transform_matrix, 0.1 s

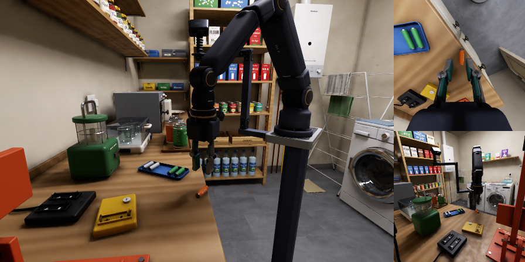R 507 -124 79, -7 -5 -100, -17 98 -4, 28. Camera 867 158 288, -74 -62 -24, -64 77 0
matrix: -0.982 -0.172 -0.072 0.507 -0.168 0.984 -0.055 -0.124 0.080 -0.042 -0.996 0.079; gripper: 0.028

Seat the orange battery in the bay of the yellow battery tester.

matrix: -0.972 -0.140 -0.187 0.515 -0.137 0.990 -0.028 -0.119 0.189 -0.002 -0.982 0.057
